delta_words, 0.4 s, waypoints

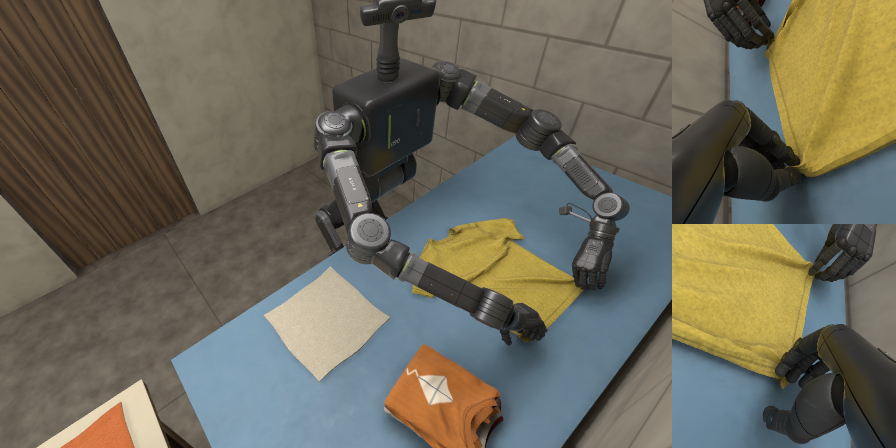R 377 885 475, 14 98 -16, 85 -4 52, 34, tips 15 22 124, 21 71 125, 4 71 125, -12 71 122, -28 73 109. L 608 884 623, 15 96 -22, 72 4 69, 0, tips 16 -37 126, 22 -50 126, 4 -49 126, -12 -47 122, -28 -49 109. Base. Camera 1712, -6 69 72, 100 9 0

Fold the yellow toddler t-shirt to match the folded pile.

R left 3 up 10 away 1 ccw 1 close 1t500500500i500500500m500500500r500500500l500501500 Lt502478492i498511496m501506496r500499500l500499500
